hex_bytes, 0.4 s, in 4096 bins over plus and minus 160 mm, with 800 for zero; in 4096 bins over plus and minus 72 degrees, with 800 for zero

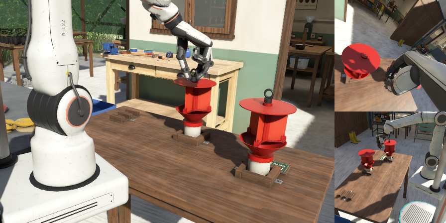R 102 220 1112, 5 100 0, 96 -5 29, 13, tips 22 48 176, 34 82 178, 8 81 178, -15 61 79, -31 59 72. Base. Camera 1392, 1 31 95, 100 -4 0

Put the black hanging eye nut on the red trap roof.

9F989281E80B81C551FF4800800800800800800800800800800800800800800800800800800
